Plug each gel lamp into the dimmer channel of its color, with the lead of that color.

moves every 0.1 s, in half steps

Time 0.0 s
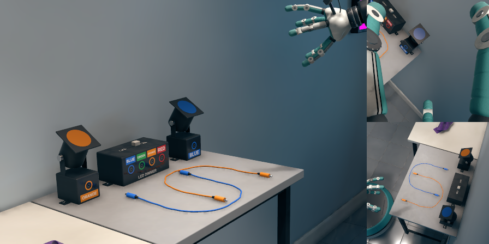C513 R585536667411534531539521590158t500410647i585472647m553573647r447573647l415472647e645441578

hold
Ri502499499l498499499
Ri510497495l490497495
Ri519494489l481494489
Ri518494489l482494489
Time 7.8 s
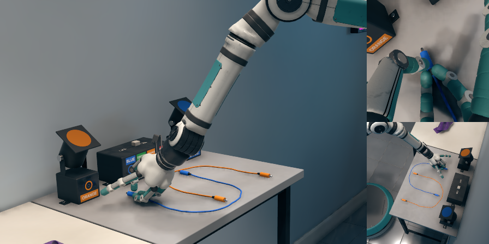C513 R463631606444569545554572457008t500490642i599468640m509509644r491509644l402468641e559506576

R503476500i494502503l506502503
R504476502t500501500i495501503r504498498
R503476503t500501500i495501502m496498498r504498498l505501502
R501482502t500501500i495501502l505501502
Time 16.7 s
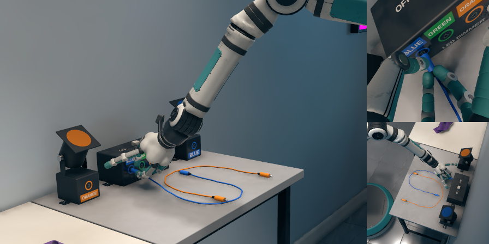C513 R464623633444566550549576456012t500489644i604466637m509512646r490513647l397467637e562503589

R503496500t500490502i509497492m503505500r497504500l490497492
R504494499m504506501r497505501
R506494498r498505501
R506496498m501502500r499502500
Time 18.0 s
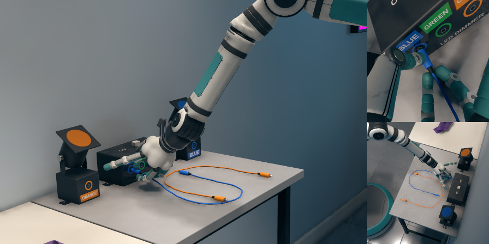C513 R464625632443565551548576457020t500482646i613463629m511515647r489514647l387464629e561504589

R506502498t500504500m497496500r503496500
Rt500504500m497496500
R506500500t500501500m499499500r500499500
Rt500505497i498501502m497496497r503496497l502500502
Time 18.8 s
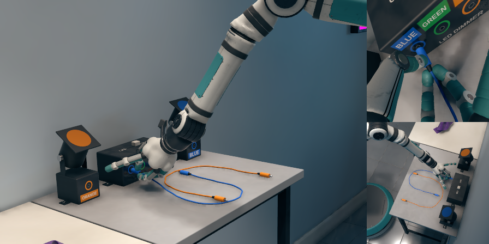C513 R465626632443564551548577457011t500486647i609465632m509511647r493510646l392465633e561504588

R503496503i494502505m496495497l504501503
R502492506l504501503
R499490508t500506497i496501503l504502503
R494488511t500507497i495501503r504495497l505502503
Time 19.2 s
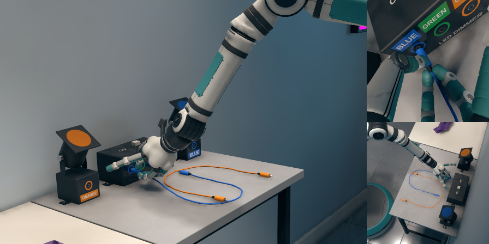C513 R465625632443565551548576457010t500487646i603467637m509512647r493510646l396466636e561503589

R489488512t500507496i495501503m495494496l505502504
R489490512t500506497i495502503m494493496r505494496l505501503
R488492513t500506496i495502503m494492495r505493495l504501503
R485492516t500506497m493491495r506491495l505501503
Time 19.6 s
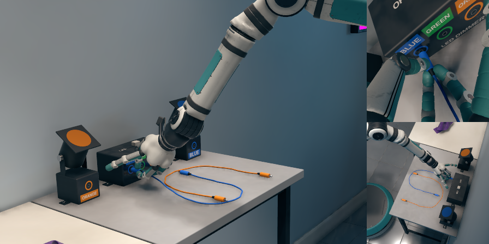C513 R464624633444565551549576456009t500492644i598468640m509512647r493511646l402468640e561504589

R483492517t500506497i496501502m493490494l505502503
R482490519t500506496i496501502m492489493r506489494
R482490519t500506496i496501502r507487493l504502502
R482490519i496501502m491488492l504501502
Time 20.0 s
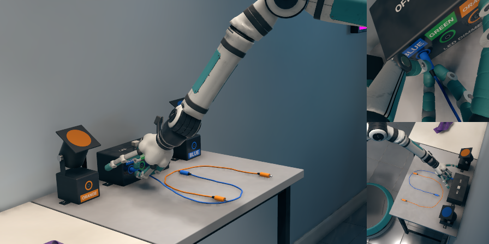C513 R462624634444566550549575456008t500494642i593470643m510513647r494513647l407470643e561505590

hold
Ri497501502l503501501
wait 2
R485492519t500504498m492489493r506488493
R483492520t500503499m492490494r505489494
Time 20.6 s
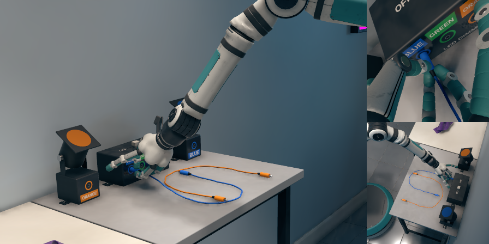C513 R462624634444566550549575456008t500495642i589471645m510513647r494513647l411471645e561505590

R482492521t500502499m493490494
Rt500501499m495492495r504491496
R486494517t500500499m498497499r501496499
R489494515t500499500m500499500r500499500
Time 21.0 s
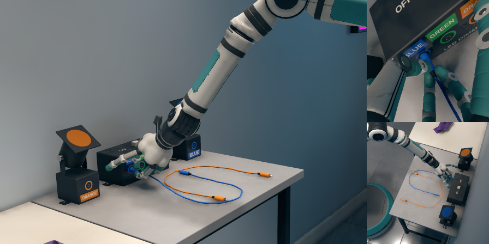C513 R462624634444566550549575456010t500495642i589471645m510515647r493514647l411471645e561505590

R492496512m501500500r500499500
R497498508t500498500r500499499
R504496502t500498501m500499499
R507496499t500494502i502497499m500501499r500501498l497499499
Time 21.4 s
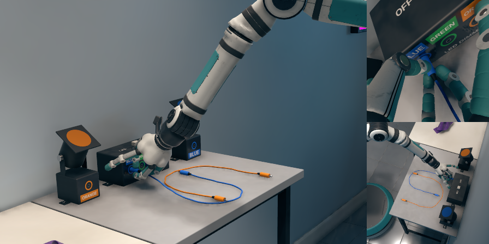C513 R461624635444565551548576456014t500494641i590472645m512516648r490516648l411471645e561505590

R510496496t500492502i503497498m501502499r500502498
R512496492t500494501i503498498
R515490490t500498500i501500499m501501500
R521486484t500498501i507498496l493498496
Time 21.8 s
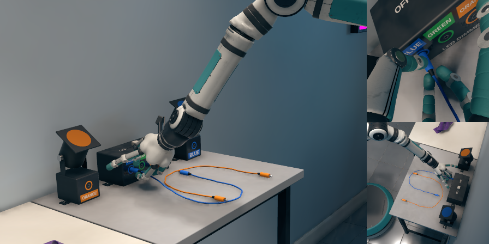C513 R463624633443565551548576457021t500487643i592469644m512517647r490518646l408470644e562503589

R527472482t500497502i512497492m499499499r499499500l487496492
R534462484t500495502i515496490l485495490
R551454501500502500500t500496502i514496490r499498500l486495490
R572458519499504498500t500497502i510497492m500499500l491497493
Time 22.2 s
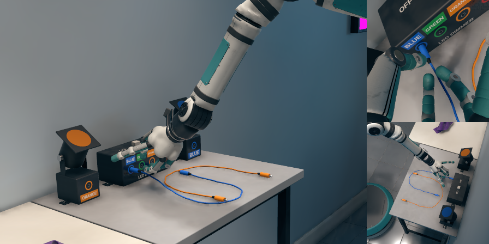C513 R471616630443564551548576457023t500483645i606466635m512517646r489517646l393465634e565493588

R588472543497504497500t500498501i506498495m500499500l494498495
R597488559498506494500
R600504566496508495500
R595514563496508495500i501500499
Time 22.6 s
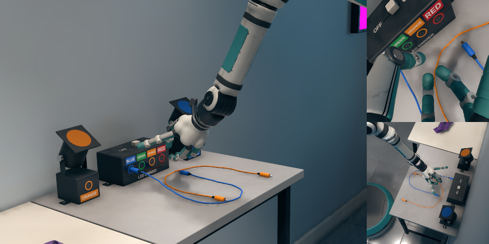C513 R491613642447567552548574453023t500481646i612464630m512516646r489516646l388464630e572483595

R576528556496506495500
R549538544496506498500
R525540529
R505530514
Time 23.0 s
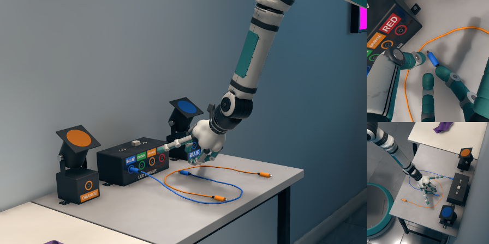C513 R502621651450569552547572449023t500481646i613464629m512516646r489516646l388463630e573485602

R498516504
hold
hold
hold
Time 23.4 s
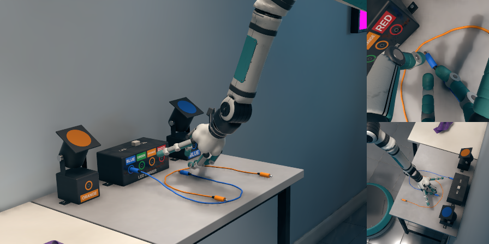C513 R502623652450569552547572449023t500481646i613464629m512516646r489516646l388463630e573487603

R494512505
R487524509
R488530508
R495526504
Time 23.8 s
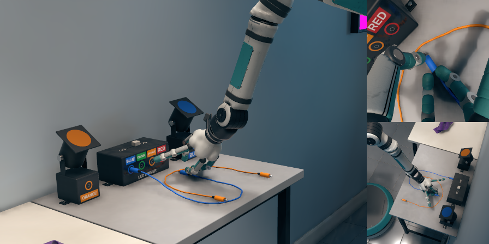C513 R499629653451569552547572449023t500481646i613464629m512516646r489516646l388463630e570492604

R500524500
R503518500500500500500
R503510500
R501502502
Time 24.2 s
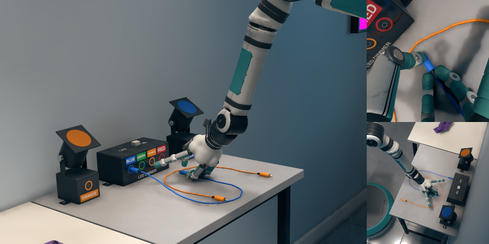C513 R499632653451570552547572449022t500481646i613464629m511514646r489515646l388463630e569495604

hold
Rm500502501r499501501
Rt500501500m499501501r500500501
R503500500m499501500r500501500
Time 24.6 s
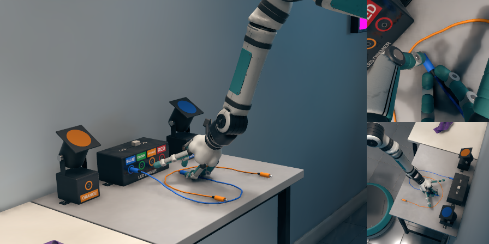C513 R499632653451570552547572449020t500481646i613464629m511514646r489514646l388463630e569496604

R504498499t500505498i497501503m497498499r502498499l502501502
R506500498t500508496i494502505m496496497r504495497l505502505
Rt500505498m497497499r503497499l506502505
R504500499t500504498i494502505m497497498r503497498l506502505
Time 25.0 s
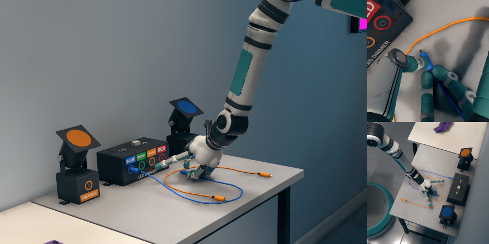C513 R499632653451570552547572449012t500488644i607465633m510511645r490511645l392465634e569496604

R504500499t500502499i494502505m497497498r503497498l506502505
Rt500503499i494502505m496497498r504497498l506502505
R504496499i494502504l506502505
R504492499i494502504l504501503
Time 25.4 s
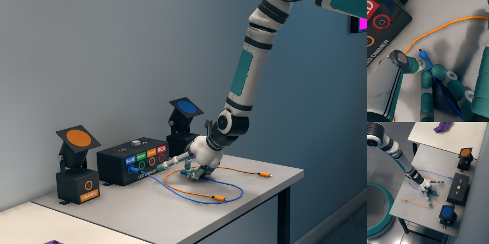C513 R500632652451570552547572449008t500490643i601468639m509509644r491509644l399467639e569495604

R503486500i493502504
R501480502t500501500i493502504m496498499
R503476500i493502504r504498499
R503476500i493502504m496498498l501500500
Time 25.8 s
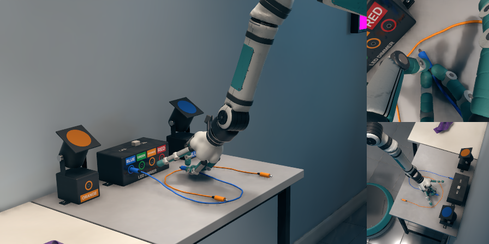C513 R500628652451570552547572449007t500491643i593470643m509509645r491509645l400467640e570492604

R500476500t500501500m496498498r504498498
R501484502m496498498r505498498
R503494500l504501502
Rl506502503
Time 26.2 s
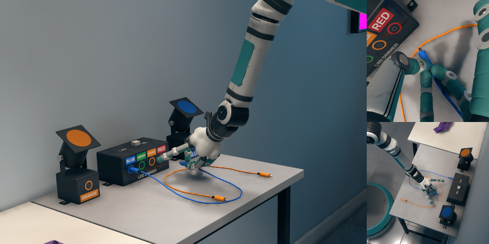C513 R500626652451570552547572449005t500492643i589471645m509508644r491508644l402468641e571490603

Rt500501499m495498498
Rl505502503
Rt500501500l505502503
hold
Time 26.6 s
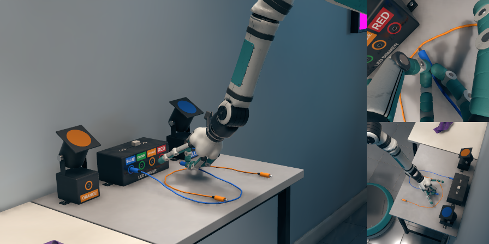C513 R500626652451570552547572449005t500493642i589471645m509508644r491508644l409470645e571490603

Rl503501501
Rm495498498r505498498l501500500
R504498502
R512492511502498499500
R524486521506496498500t500501500
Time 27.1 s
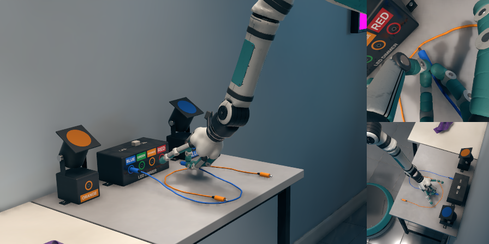C513 R500626653451570552548572450004t500493642i589471645m509507644r491507644l411471645e572490604

R539480535510494496500
R552476548512492495500m495498498
R565476563513490494500
R575480570515490493500
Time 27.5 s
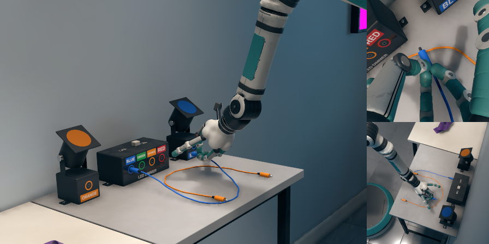C513 R511621663450567555553574459003t500494643i589471645m509507645r491507644l411471645e577485610

R575490570515490492500r505498498
R566498567513490494500
R544506563510492496500
R516512558507496496500
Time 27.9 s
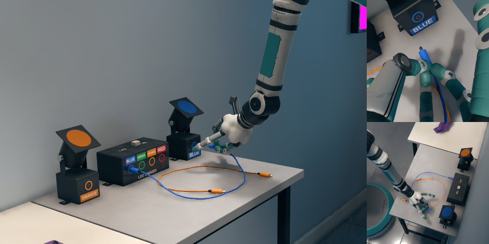C513 R524620677449564558559575470003t500494643i589471645m509507644r491506644l411471645e584485620

R488514550
R469512540
R467508529
R476504518t500501499
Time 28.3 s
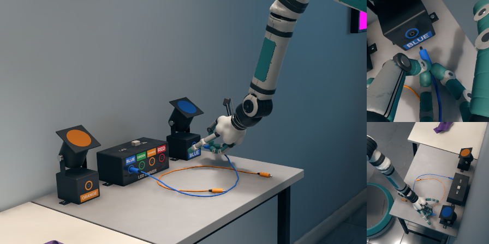C513 R519624687449564558561574471003t500494643i589471645m509507644r491506644l411471645e583491624

R488500511
hold
hold
hold
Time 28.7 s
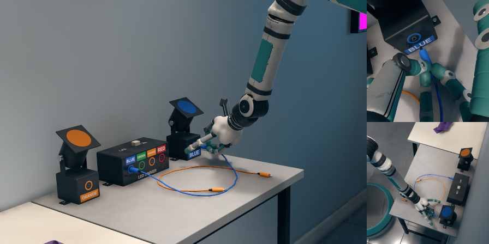C513 R517624688449564558560574471003t500494642i589471645m509507644r491506644l411471645e583492624

hold
hold
R500498497
hold
hold
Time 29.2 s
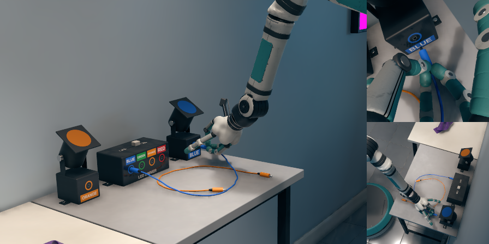C513 R517624688449564558560574471003t500494642i589471645m509507644r491506644l411471645e582492624

hold
R493498504
R484496509
R482498510
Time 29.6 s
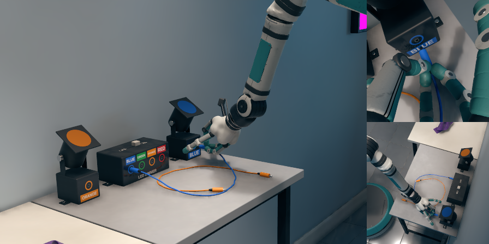C513 R515624689450564558560574471003t500494642i589471645m509507644r491506644l411471645e582493624

R487498509
hold
hold
R503498500
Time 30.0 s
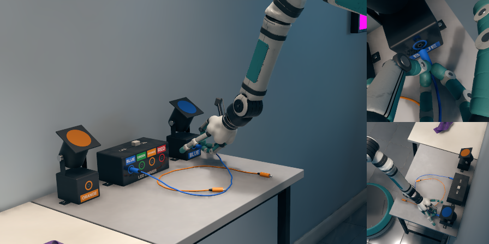C513 R513624690449564558560574471003t500494642i589471645m509507644r491506644l411471645e582494624

hold
R501498502
R497498503
R495498504
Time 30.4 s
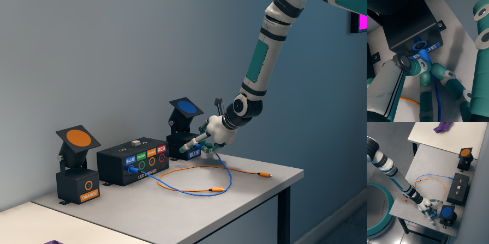C513 R513624690449563558560574471003t500494642i589471645m509507644r491506644l411471645e581494624

R495498504
R495494504m495498498
R495492504
R494492505
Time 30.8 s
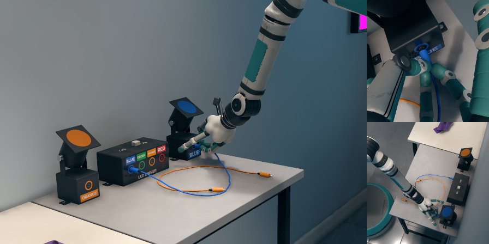C513 R512624691450564558561574471003t500494642i589471645m509507645r491506644l411471645e581494624

R492492507501498502500t500498501i501500499m496500499r504500499l499500500
R491492508t500497502i505498497r504500499l496499498
Ri507498496r504500499l493498497
Ri508498496m497498499l493498496
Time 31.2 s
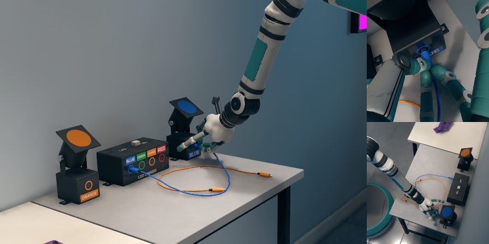C513 R511623691449564558561574472007t500492644i593470643m508510646r490509646l407470644e581494624

R503498500500500500500i506498497l494498497
Rl497499498
Ri502499499l498499498
R500498500
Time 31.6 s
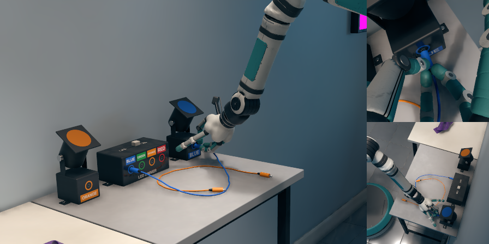C513 R511623691450564558561574471007t500491644i599468640m509509646r491509646l402468641e582494624

Rm496498498
hold
Ri500500499l499500500
R495496507501500502500i501500499
R491494511503500503500i501500499
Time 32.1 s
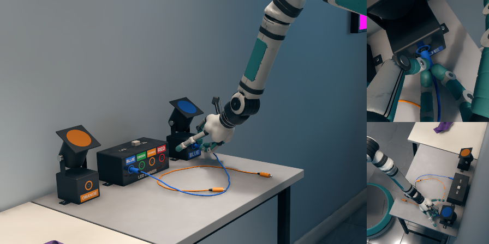C513 R511623691450564558561574471007t500491644i599468640m508510646r491509646l400468639e581494624

R491492511
hold
hold
hold
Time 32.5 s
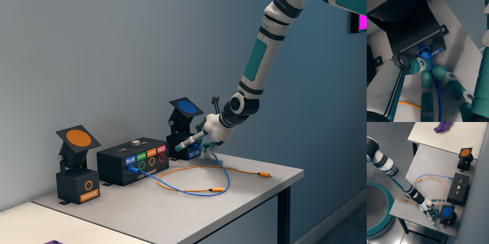C513 R511623692449564558561574472010t500491644i600468639m508512647r490512647l401468640e581494624

hold
R492492509l499500499
R491490511i501499499l498499499
R489490512i502499499l498499498
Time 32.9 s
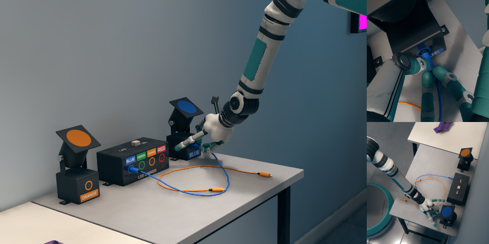C513 R510623692450564558561574471011t500491644i600468639m508513647r490513647l399467639e581494624

R488490513l498499499
R486492515i502499499l499500499
R486494515
Rt500501500
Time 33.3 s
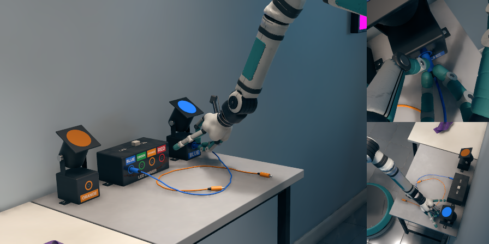C513 R509622693450564558561574471011t500491644i602466638m509512647r490512647l398467638e581495624

hold
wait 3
R488492511
R486492512t500499500
hold
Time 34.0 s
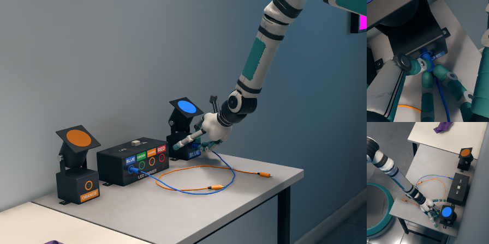C513 R509622693450564558561574471011t500492644i602466638m509513647r490513647l398467638e581495624

R488494513
R491496511t500497501i503499498m497496498r504496498l497499498
R494496508t500493502i507498494m500500499r501500499l492497494
R497498505t500490502i509497492m502503499r499503499l490497492
R501498502t500492502i508498493m502503500r499503500l492497493
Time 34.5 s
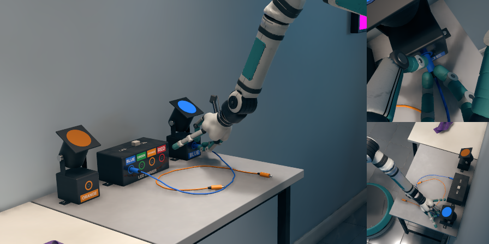C513 R509622693449564558561574472017t500485646i608465634m510514646r490514646l392465633e581495624

R507496496
R512492489m502502501r499502501
R520484483m501501500
R524472476
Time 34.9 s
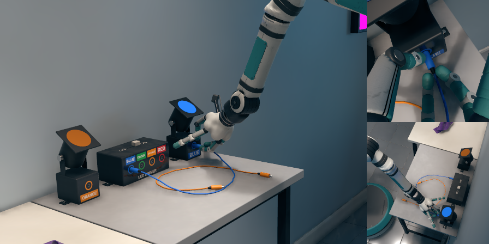C513 R511621691449563558560575472023t500481647i613464629m512516647r489516647l387463629e582492624

R529454469
R537442460m499500500r500499500
R549426452499500498500
R557416450497500497500
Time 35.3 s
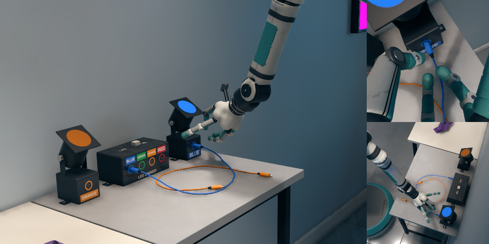C513 R519609683449563558560575472023t500481647i613464629m511516647r488516647l387463629e588478618

R563410448497500497500
R566410448
R567410446
R566412448
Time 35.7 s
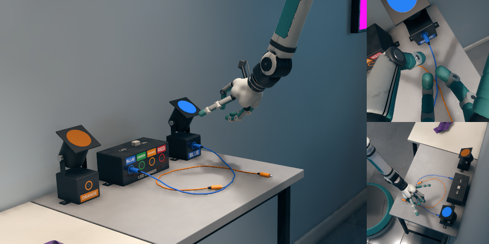C513 R533590672449564558561574471023t500481647i613464629m511516647r488515647l387463629e602459606

R560420453501500502500
R551432461
R536450474501500502500
R522468483
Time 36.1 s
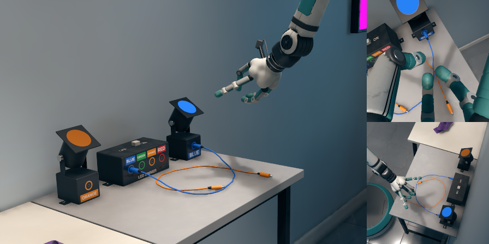C513 R543575663449563558560575472023t500481647i613464629m511516647r488515647l387463629e616448595

R512484492
hold
hold
hold
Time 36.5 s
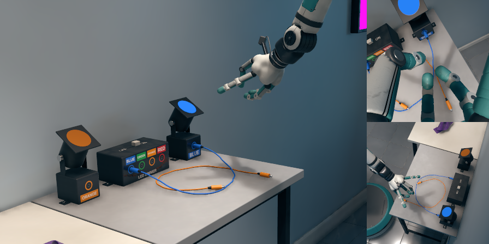C513 R545573662449563558560575472023t500481647i613464629m511516647r488515647l387463629e619447593

hold
hold
B503501500
B511502500
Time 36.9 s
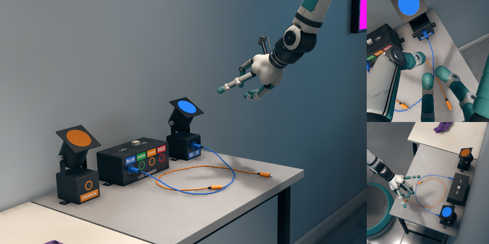C513 R544573662449563558560575472023t500481647i613464629m511516647r488515647l387463629e618447593

R500500500 B522505500
B533507500
R494502502500500500500 B541508500
R496502501 B543509500
